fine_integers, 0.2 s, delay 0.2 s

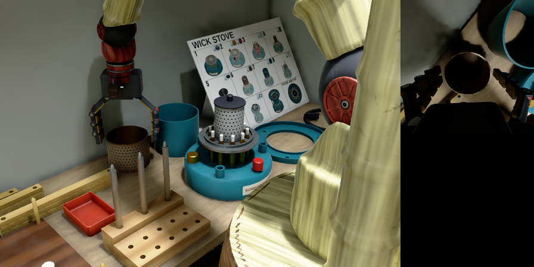R 656 -149 68, 1 0 -100, -77 -64 -1, 123. Camera -80 435 564, 57 -68 -46, -77 -64 -1
65563,-14917,6821,-28427,13259,-72,12345

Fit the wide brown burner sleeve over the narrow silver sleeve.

65473,-14950,6543,-28414,13255,-115,9143
